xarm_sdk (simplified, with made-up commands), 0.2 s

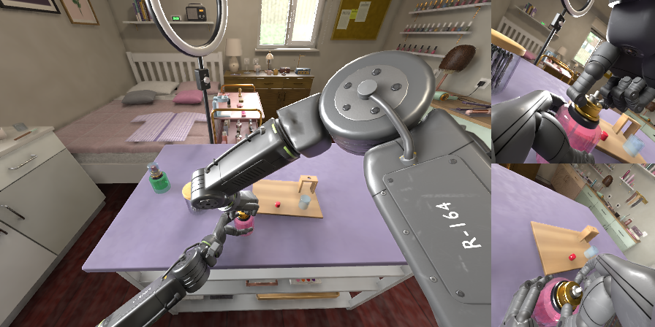R 457 8 89, 0 0 -100, 53 -85 0, 19, tips 14 17 91, 14 59 91, 5 38 53, -9 36 47, -18 35 43. L 461 2 50, 34 -91 -22, -94 -33 -10, 56, tips 13 -4 104, 17 -73 105, 3 -73 105, -11 -74 102, -23 -71 92. Base. Camera 160 5 519, 78 0 -62, 0 -100 0
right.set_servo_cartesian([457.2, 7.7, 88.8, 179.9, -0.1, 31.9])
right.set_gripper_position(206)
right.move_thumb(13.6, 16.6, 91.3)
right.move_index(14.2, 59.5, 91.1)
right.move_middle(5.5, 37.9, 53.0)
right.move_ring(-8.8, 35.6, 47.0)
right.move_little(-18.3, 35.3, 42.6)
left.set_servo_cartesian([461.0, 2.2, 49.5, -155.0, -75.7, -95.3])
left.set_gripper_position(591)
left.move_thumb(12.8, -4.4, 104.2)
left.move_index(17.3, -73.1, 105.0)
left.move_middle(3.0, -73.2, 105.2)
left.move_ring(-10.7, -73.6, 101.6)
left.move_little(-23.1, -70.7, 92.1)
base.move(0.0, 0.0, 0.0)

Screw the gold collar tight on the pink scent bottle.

right.set_servo_cartesian([458.2, 7.7, 89.3, 179.9, 0.0, 55.9])
right.set_gripper_position(240)
right.move_thumb(13.6, 14.6, 91.3)
right.move_index(13.2, 63.5, 91.2)
right.move_middle(5.5, 36.9, 56.0)
right.move_ring(-8.8, 34.6, 49.0)
right.move_little(-18.3, 34.3, 43.6)
left.set_servo_cartesian([460.8, 2.2, 50.0, -155.0, -75.7, -95.2])
left.set_gripper_position(438)
left.move_thumb(14.9, -39.1, 97.1)
left.move_index(17.3, -55.2, 103.3)
left.move_middle(3.4, -64.9, 104.2)
left.move_ring(-10.1, -68.1, 102.2)
left.move_little(-22.2, -68.4, 92.2)
base.move(0.2, 0.1, 0.0)
